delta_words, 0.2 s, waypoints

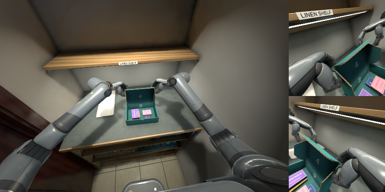R 77 474 538, -40 91 -5, -49 -17 86, 28, tips 17 29 122, 26 72 124, 6 75 124, -15 76 121. L -138 475 512, 39 92 6, -25 16 -96, 28, tips 16 -29 121, 26 -72 123, 6 -76 124, -15 -76 121. Base. Camera 1524, 0 70 71, 100 0 0

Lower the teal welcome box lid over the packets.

R left 4 up 2 near 4 tipaway 1 ccw 3 tipleft 1 close 27t502517495i499490498m500493499r501495500 L right 5 up 3 near 2 tipaway 2 cw 3 tipright 1 close 23t503484496i499510499m500508499r500505500 B500500500
